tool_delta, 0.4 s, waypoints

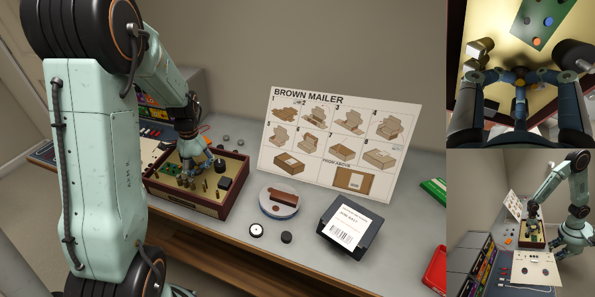R -137 560 549, 0 100 -1, 42 1 91, 17, tips 0 -16 132, 14 8 132, -14 8 132. Base. Camera 1454, -6 65 76, 100 8 0

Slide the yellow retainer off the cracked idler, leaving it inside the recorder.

R501499502500500500488t500505497i493495496m508495496 B500500500
